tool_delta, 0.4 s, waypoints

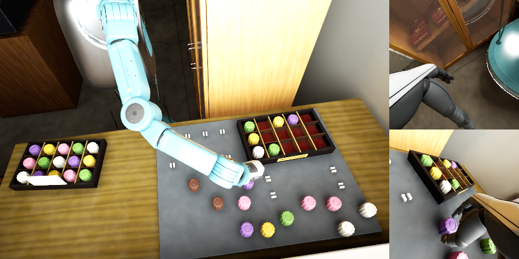R 128 779 345, 0 100 0, 90 0 44, 29, tips 15 17 124, 15 77 126, 6 44 74. L -454 1149 1262, -32 94 -11, -89 -34 -30, 96, tips 15 12 123, 21 -106 124, 4 -106 125. Base. Camera 1642, -5 81 58, 100 6 0

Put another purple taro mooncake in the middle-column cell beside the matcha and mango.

R500500501500500500492t500505500i500494500m500500500 B500500500
